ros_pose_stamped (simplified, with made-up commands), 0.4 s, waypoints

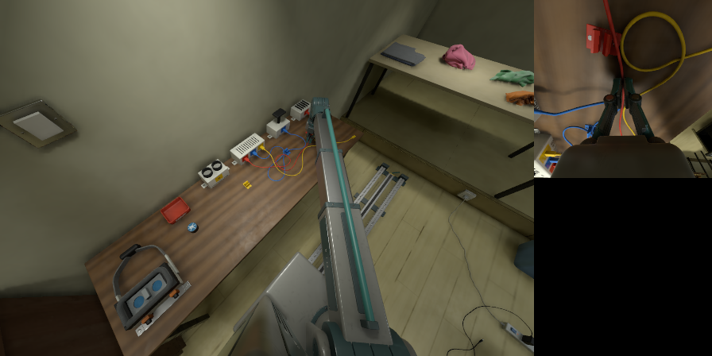R 687 554 14, 0 0 -100, 30 -96 0, 3. Base. Camera 3 218 768, 37 37 -85, 70 -71 0
pose: {position: {x: 0.6868, y: 0.5539, z: 0.0145}, orientation: {x: -0.989, y: -0.150, z: -0.001, w: 0.000}}
gripper: {position: 0.0033}
base: {forward: 0.0000, left: 0.0000, turn_left: 0.000}

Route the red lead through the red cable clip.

pose: {position: {x: 0.6868, y: 0.5539, z: 0.0295}, orientation: {x: -0.989, y: -0.150, z: -0.001, w: -0.001}}
gripper: {position: 0.0000}
